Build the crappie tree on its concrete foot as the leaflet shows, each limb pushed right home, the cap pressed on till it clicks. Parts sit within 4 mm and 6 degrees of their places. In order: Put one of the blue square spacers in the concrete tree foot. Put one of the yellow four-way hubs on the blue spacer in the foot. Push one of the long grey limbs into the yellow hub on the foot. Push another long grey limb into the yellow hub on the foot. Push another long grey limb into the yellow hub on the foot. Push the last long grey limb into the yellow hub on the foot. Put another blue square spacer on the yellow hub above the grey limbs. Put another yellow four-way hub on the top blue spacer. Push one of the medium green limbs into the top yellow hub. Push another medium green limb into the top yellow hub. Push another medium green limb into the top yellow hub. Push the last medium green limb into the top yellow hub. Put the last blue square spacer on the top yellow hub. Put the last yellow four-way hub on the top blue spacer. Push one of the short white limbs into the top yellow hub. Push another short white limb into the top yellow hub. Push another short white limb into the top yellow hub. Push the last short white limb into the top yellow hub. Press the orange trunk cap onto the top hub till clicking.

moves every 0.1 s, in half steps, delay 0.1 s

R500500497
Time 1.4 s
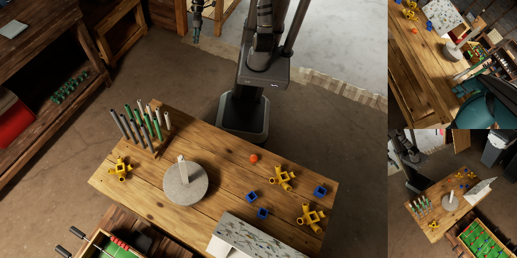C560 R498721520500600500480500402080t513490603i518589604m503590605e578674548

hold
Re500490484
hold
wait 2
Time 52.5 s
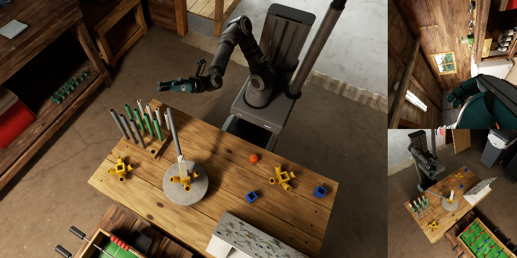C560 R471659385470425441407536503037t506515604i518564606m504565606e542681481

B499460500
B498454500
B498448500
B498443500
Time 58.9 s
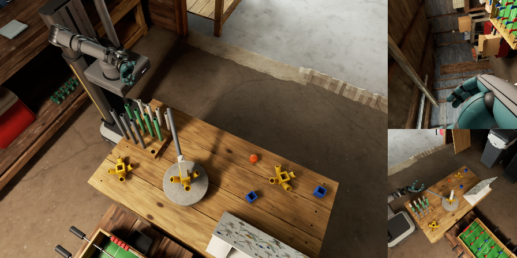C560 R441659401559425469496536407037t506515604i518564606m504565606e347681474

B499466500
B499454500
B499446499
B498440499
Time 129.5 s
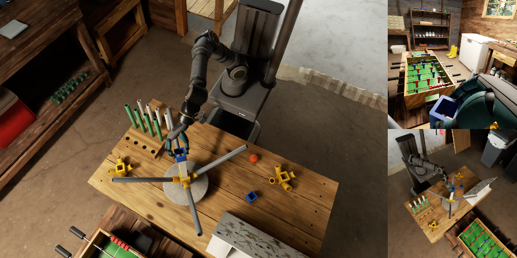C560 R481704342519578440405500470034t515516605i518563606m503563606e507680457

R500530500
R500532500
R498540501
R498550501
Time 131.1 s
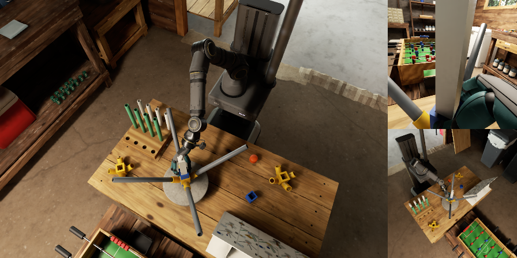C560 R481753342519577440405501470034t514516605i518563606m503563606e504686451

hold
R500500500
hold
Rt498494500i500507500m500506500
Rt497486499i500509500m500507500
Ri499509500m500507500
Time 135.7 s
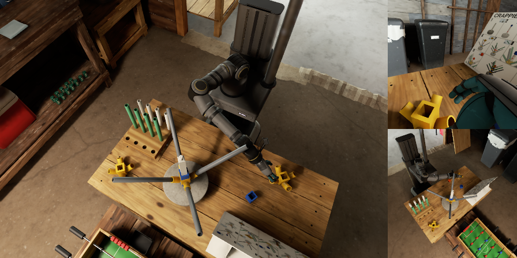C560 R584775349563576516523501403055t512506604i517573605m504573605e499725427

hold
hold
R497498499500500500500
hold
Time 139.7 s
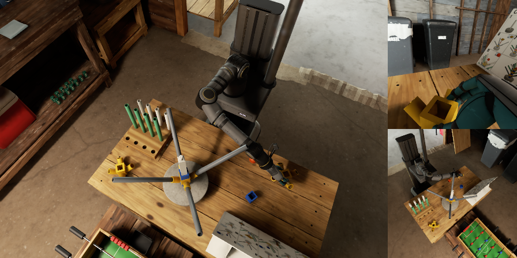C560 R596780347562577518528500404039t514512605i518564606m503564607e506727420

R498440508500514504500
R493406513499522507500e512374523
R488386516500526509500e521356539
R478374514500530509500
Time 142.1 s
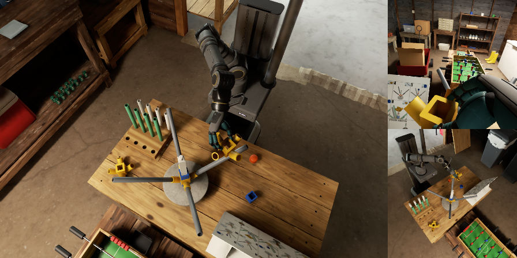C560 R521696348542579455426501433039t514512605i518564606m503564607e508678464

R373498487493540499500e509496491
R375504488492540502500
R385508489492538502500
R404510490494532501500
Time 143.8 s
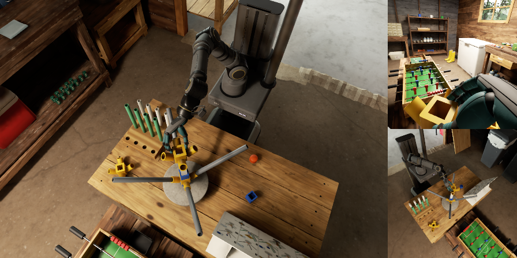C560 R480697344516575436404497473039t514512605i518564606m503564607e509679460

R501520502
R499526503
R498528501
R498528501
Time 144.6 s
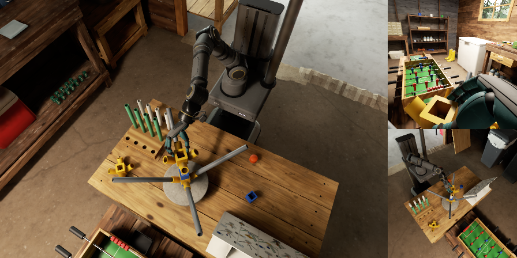C560 R480707344516575436404497473039t514512605i518564606m503564607e509678461

R501586502
R501596502
R501600502
R501594502
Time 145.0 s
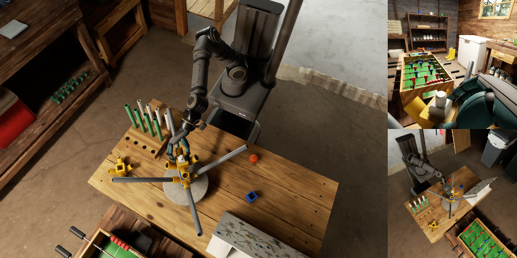C560 R480719344516575436404497473039t514512605i518564606m503564607e508678460

R501582502
R501562502
R500540500
R500520500
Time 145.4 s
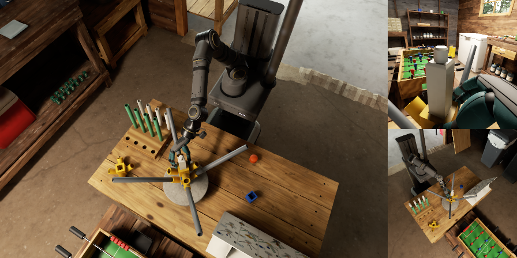C560 R480737344516575436404497473039t514512605i518565606m503564607e508680457

R500508500
hold
hold
hold
Rt497488499i500510500m500508500
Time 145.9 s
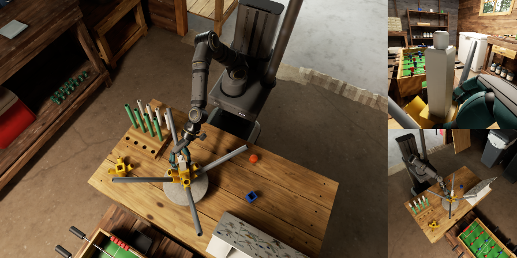C560 R480739344516575436404497473039t514512605i518565606m503564607e507680457

Rt496484498i500511500m500509500
Ri499511500m500509501
Rt498492499i500505500m500507500
Ri500499500m500502500
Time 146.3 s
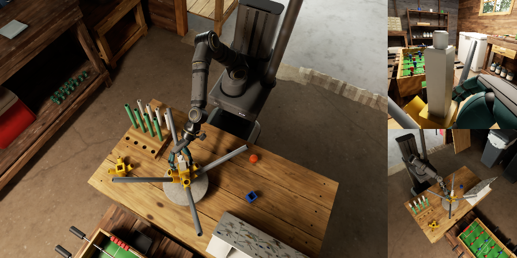C560 R480739344516575436404497473059t512502604i518576606m503573607e507680457

Rt499496500m500499499
R502500499i500497500m500497499
Rm500498499
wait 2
R497482515
R491464530m500500501
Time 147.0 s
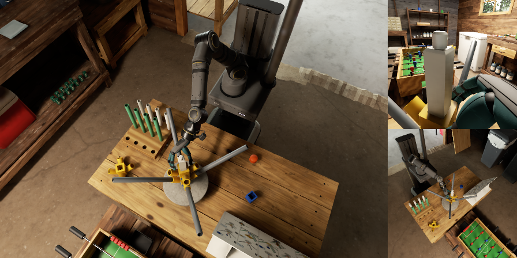C560 R480739344516575436404497473057t512502605i518573606m503572606e507680457

R482452543500504500500m500501500
R472454549500508500500i500500499
R451464553496520502500
R430476560496530505500m501501499
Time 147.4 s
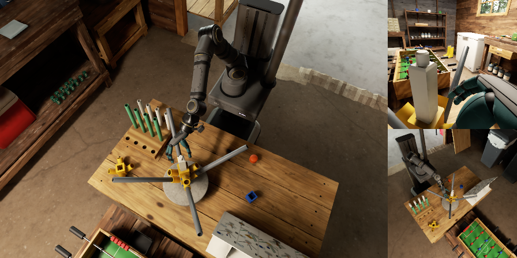C560 R478732351515575435403497475061t511498604i518573606m503572606e511676463

R413480567492538506500
R406482571490540507500e531482515
R405478573488540511500e525486514
R405480576488540511500
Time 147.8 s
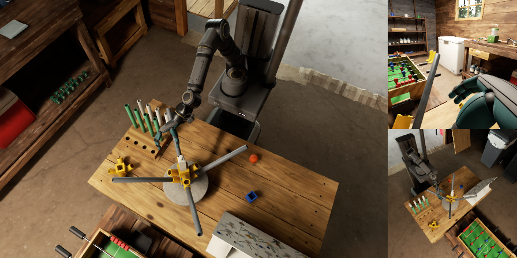C560 R466729361501572431400494492062t511498604i518573605m504573605e518672467

R406478578484538513500
R407480580483536516500
R408478579483534518500
R411478580481532519500e485506519
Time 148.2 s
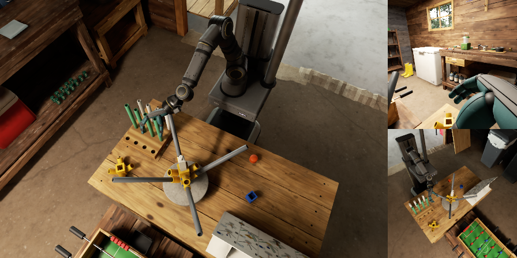C560 R446724377476564427403486520062t511498604i518573605m504573605e521670469

R410478582479530520500e477510526
R414480585477526521500e470514529
R415480587477524524500e463516533
R415482587474520528500e457522539
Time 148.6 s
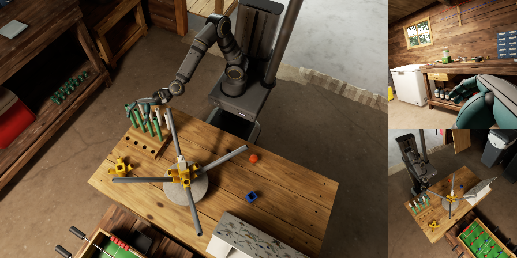C560 R429720392455551427411478539062t511498604i518573605m504573605e518672473

R418484587473518530500e451530544
R419486591471514531500e447540549
R425490593472508533500e444548557
R429496592471504534500
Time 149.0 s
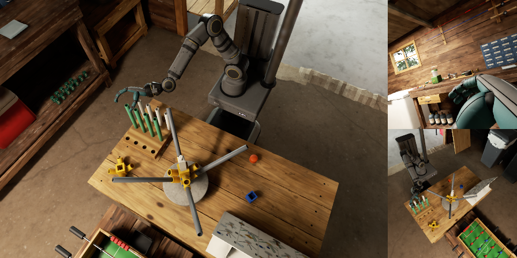C560 R414716408439530426421471553062t511498604i518573605m504573605e510676480

R435506590471496534500
R440514587470490532500
R450526581472482529500
R460538574475476525500
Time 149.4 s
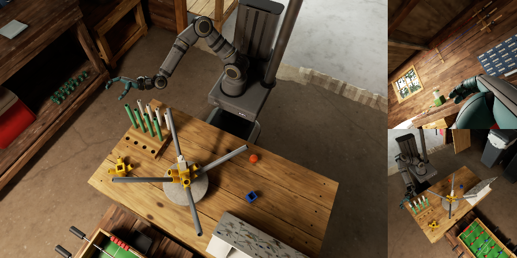C560 R402715424437503423427465558062t511498604i518573605m504573605e501687492

R474552562480468518500
R484564550485462510500
R494572535489458501500
R503576523494456497500
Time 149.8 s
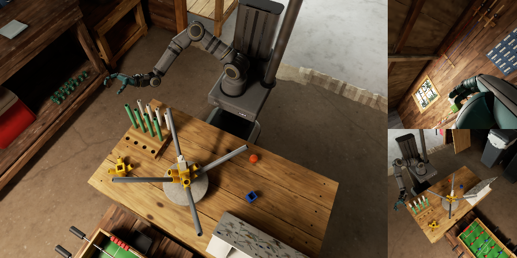C560 R397723436452485414421464550062t511498604i518573605m504573605e494702501

R509580513497456490500
R512580505501458488500
R515578499503458485500
R517578493504460482500
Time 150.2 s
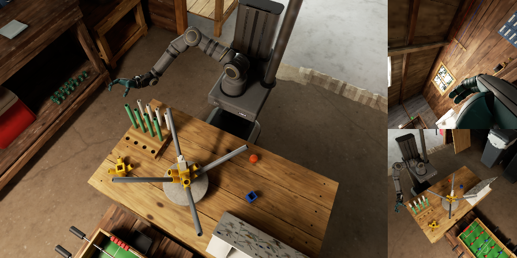C560 R399737439476484404409468528062t511498604i518573605m504573605e491712504

R518576491507460480500
R517576486507462478500
R519574485508462477500
R520574482510464476500
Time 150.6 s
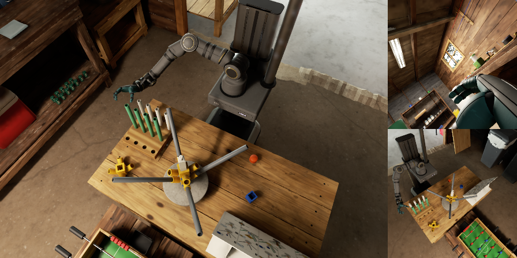C560 R402751438499488401402479504062t511498604i518573605m504573605e488718501

R520570482511466478500
R517564482509468479500
R514552483507474483500
R511540487506480486500
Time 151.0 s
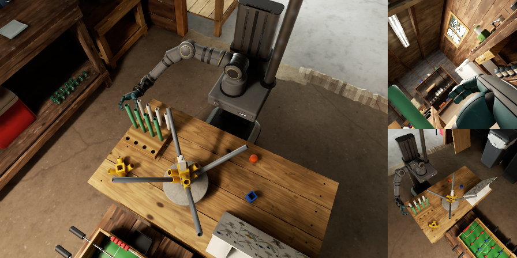C560 R406764435519492402402493481062t511498604i518573605m504573605e484725495

R507524492
hold
hold
R500498500502500499500
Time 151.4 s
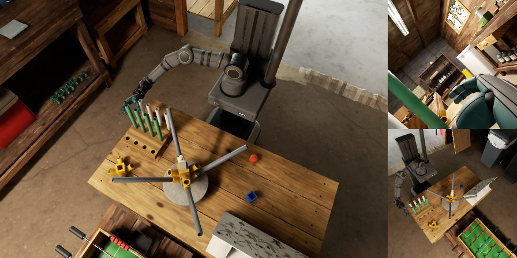C560 R408770433527493404404500473062t511498604i518573605m504573605e483729492

hold
hold
R502498483498500501500t502503500i500497500m500497500e503500501
R507496467t502508500i500495500m500495500e499498498
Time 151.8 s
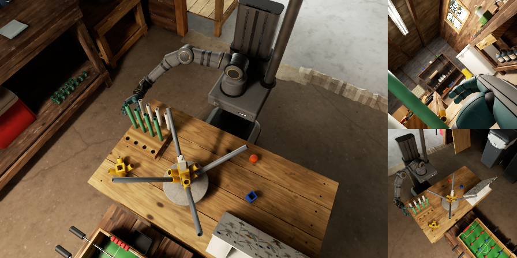C560 R408769433527493404404501473062t511498604i518573605m504573605e483728492

R511494458t502512500i500495500e499494498
R511494458t501512500i500495500m500495500
R512496459t500510500i500495500m500495500
R511496462t500504500i500496500m500495500
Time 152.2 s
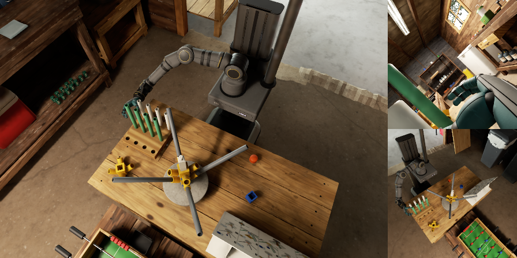C560 R410769427527493404404500473046t513509604i518568605m504568605e483728492

R509498475t500504500i500497500
Rt500506499i500495499m500498499
Rt500501500i500499500m500499500
Rt500504500i500497500m500498500
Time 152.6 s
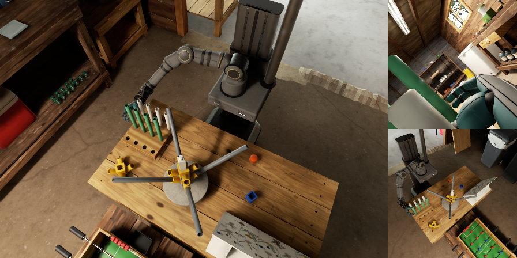C560 R411768422527493404404500473035t513515604i518563605m504563605e483726491

Rt500499500i500502500m500500501
Rt500499500i500501500
R499500498t501506500i500494500m500493500
Rt501513501i501491501m499491501
Rt501513501i501491500m499491500
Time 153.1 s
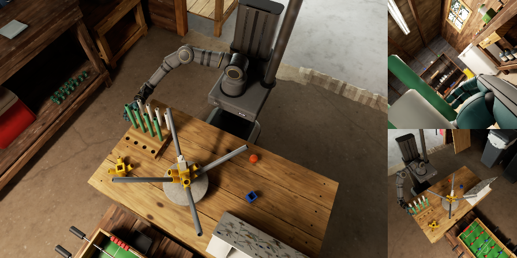C560 R411768422527493404404500473028t513519604i518559605m504559606e483726491

Rt501512500i500489499m500490499
Rt501513498i499487497m500489498
Rt502521495i499487496m501489497
Rt501525493m501488496
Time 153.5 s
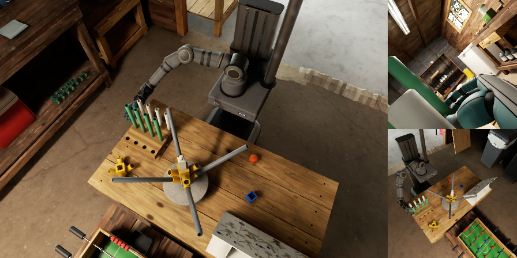C560 R411768422527493404404500473016t513523607i519552606m503552607e483726491

Rm501488495
Rt500526492
Rt499526492
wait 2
R500482500
R500464500
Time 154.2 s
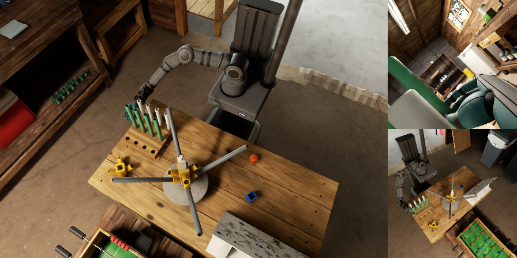C560 R411768422527493404404500473015t513524607i519552606m503552607e483726491

R500446500
R501440497
R501444497
R501454497
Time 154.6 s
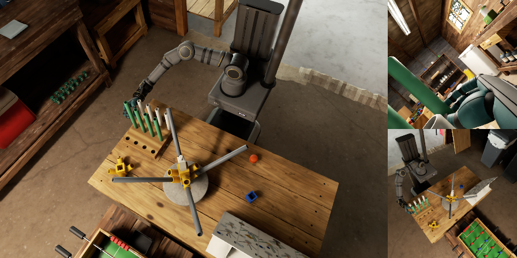C560 R411761422527493404404500473015t512524607i519552606m503552607e484720492

R500472500
hold
hold
hold
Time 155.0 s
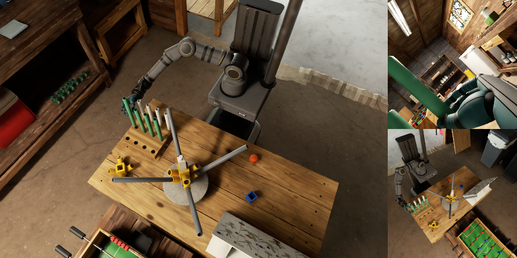C560 R411755422527493404404500473015t512524607i519552606m503552607e485716492

R496476500500504509500
R492448502501508518500
R488418502501514527500e517460516
R485400501499518532500e522456520
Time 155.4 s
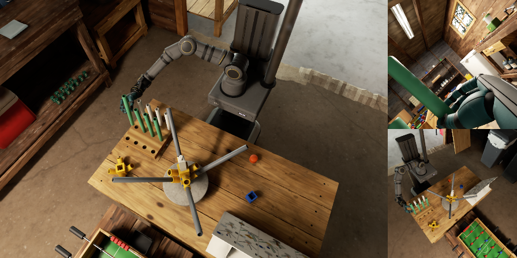C560 R410751423526494404403496475015t512524607i519552606m503552607e485714492

R484388500498522535500
R485384497498524535500
R487382489498528535500
R489380483497530533500
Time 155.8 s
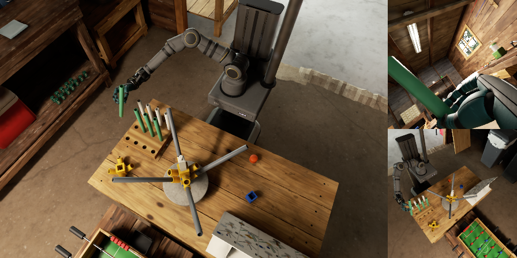C560 R407730423512498401404473489015t512524607i519552605m503552607e490705495

R491380475496532531500
R495380466497532529500
R500382454498534526500
R507388442498536522500
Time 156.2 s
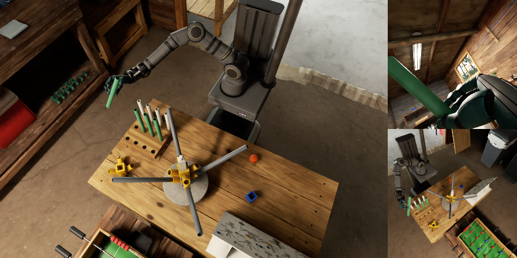C560 R404708418492498400411455508015t512524607i519552605m503552607e495695494

R518398427497538515500
R526410413497538511500
R537426403500536504500
R545442394500534500500
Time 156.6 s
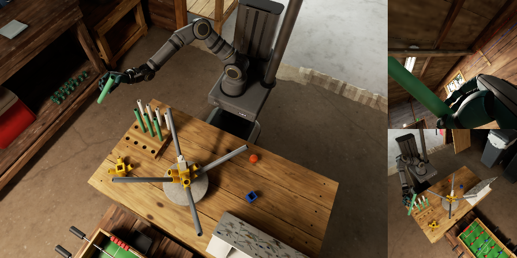C560 R407690405470495405420447528015t512524607i519552605m503552607e500686487

R554458389502530495500
R560474388504526491500
R566488390505522488500
R570498390507518487500
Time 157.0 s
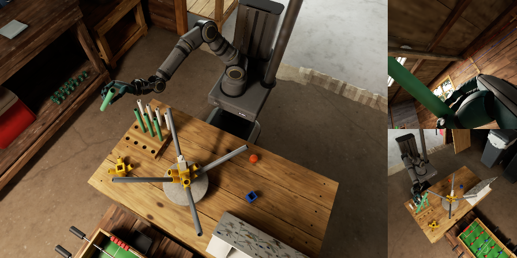C560 R414683388455497411424448540015t512524607i519552605m503552607e506679474

R572506393508514485500e511498444
R574514397510510485500e506504447
R576520400512508484500e501510447
R577524402512506484500
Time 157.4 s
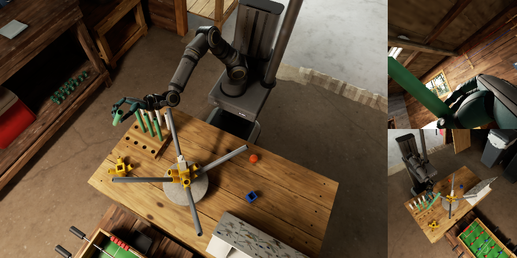C560 R427684369447505415424453545015t512524607i519552605m503552607e508678463

R578530404514504483500
R580532407517502484500
R581536409517498486500
R582536411517496486500
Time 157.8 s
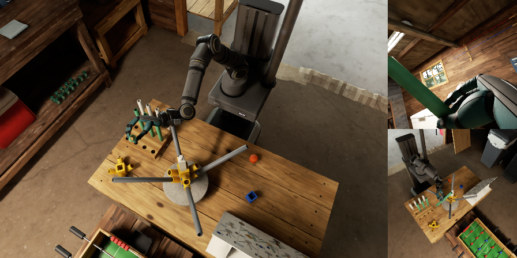C560 R442690349446519418420457543015t512524607i519552605m503552607e509681453

R581538414517494486500
R583540417519494485500
R584542419520494487500e510536438
R585544418520492487500e513540436
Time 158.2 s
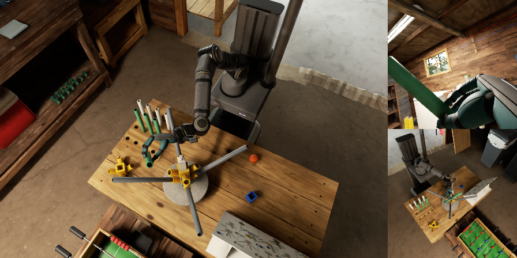C560 R457698333451533419415460535015t512524607i519552605m503552607e510685442

R584544421521490489500e520544435
R585544422523488488500
R586546424523488488500
R586546424523486488500
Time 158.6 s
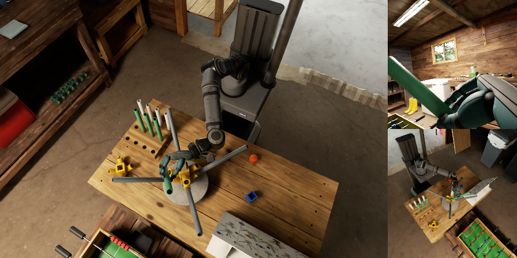C560 R471705320457545422411462527015t512524607i519552605m503552607e513693430

R584546428524486489500
R578542433522486490500
R565536447519488492500
R549526460515492494500
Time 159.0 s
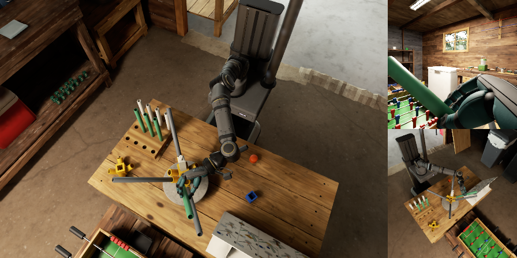C560 R488715306469561427407467512015t512524607i519552605m503552607e522703418

R529514478
R513506491504498500500
hold
hold
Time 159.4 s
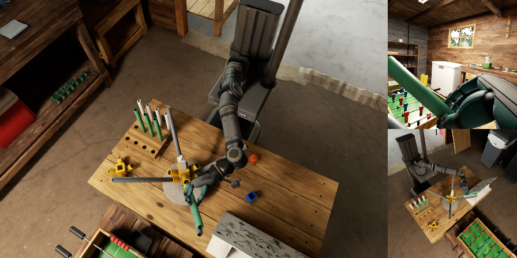C560 R493718301472566430406468508015t512524607i519552605m503552607e531710412

hold
hold
R496498502
R496496502
R496496502
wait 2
